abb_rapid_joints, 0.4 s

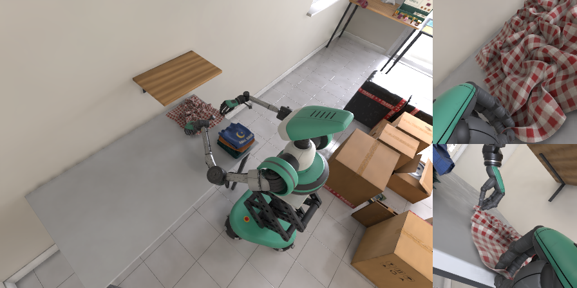R joints 71 29 -51 40 131 -67 -92, 680 -145 7, 18 57 -80, 24 77 59, 1, tips 15 41 122, 21 56 125, 4 58 125, -13 53 122, -28 54 109. L joints 72 31 -53 78 41 -71 32, 689 161 29, -2 0 -100, -100 7 2, 0, tips 15 -43 122, 21 -57 125, 5 -56 124, -12 -53 122, -28 -55 109. Torso joints 164. Base. Camera 22 849 1225, 33 -49 -80, -73 -67 11
T_ROB_R: MoveAbsJ [70.9,28.6,-51.2,40.3,131.4,-66.8,-92.3], vmax, fine, tool0;
T_ROB_R: g_MoveTo 1.4;
T_ROB_R: Set_thumb [15.4,40.9,122.4];
T_ROB_R: Set_index [21.1,56.4,125.2];
T_ROB_R: Set_middle [3.6,58.3,124.6];
T_ROB_R: Set_ring [-12.7,52.9,121.8];
T_ROB_R: Set_little [-27.5,54.4,109.4];
T_ROB_L: MoveAbsJ [72.4,30.7,-53.1,77.8,41.1,-71.0,32.2], vmax, fine, tool0;
T_ROB_L: g_MoveTo 0.0;
T_ROB_L: Set_thumb [15.4,-42.9,122.0];
T_ROB_L: Set_index [20.9,-56.5,124.7];
T_ROB_L: Set_middle [4.6,-56.2,123.6];
T_ROB_L: Set_ring [-12.2,-53.2,121.7];
T_ROB_L: Set_little [-27.6,-55.1,109.3];
Set_torso [163.7];
Set_base [0.0,0.0,0.0];

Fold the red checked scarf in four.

T_ROB_R: MoveAbsJ [70.8,30.6,-51.5,44.2,130.4,-65.0,-88.8], vmax, fine, tool0;
T_ROB_R: g_MoveTo 0.0;
T_ROB_R: Set_thumb [15.4,44.9,121.4];
T_ROB_R: Set_index [20.2,51.3,124.2];
T_ROB_R: Set_middle [3.7,55.8,124.4];
T_ROB_R: Set_ring [-12.6,53.2,121.6];
T_ROB_R: Set_little [-27.4,54.3,109.4];
T_ROB_L: MoveAbsJ [72.7,31.3,-52.6,78.7,41.6,-72.0,32.0], vmax, fine, tool0;
T_ROB_L: g_MoveTo 0.4;
T_ROB_L: Set_thumb [16.4,-47.6,120.2];
T_ROB_L: Set_index [20.1,-51.7,123.5];
T_ROB_L: Set_middle [4.6,-56.0,123.6];
T_ROB_L: Set_ring [-12.2,-53.1,121.7];
T_ROB_L: Set_little [-27.6,-55.0,109.3];
Set_base [-0.1,0.0,0.0];
